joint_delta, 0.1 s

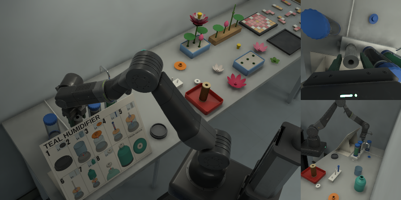R joints -17 48 70 0 62 -160, 636 111 123, 0 0 -100, -4 -100 0, 58. Torso joints 455. Base. Camera -10 719 1251, 29 -59 -75, -86 -51 6

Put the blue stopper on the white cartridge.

R500491496500513500500
